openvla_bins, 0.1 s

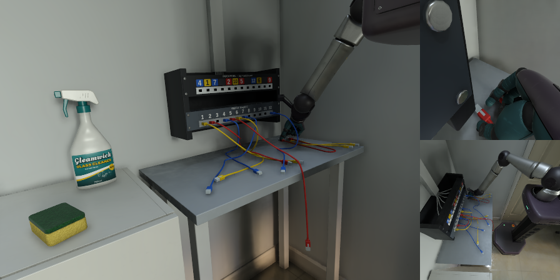R 354 -16 1070, -38 77 52, 64 -19 75, 13, tips 15 27 124, 16 67 125, 6 43 74, -10 40 66, -21 39 60. Base. Camera 1031, -8 -98 -20

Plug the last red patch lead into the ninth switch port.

128 130 128 128 128 128 36 128 128 128 128 128 128 128 128 128 128 128 128 128 128 128 128 128 128
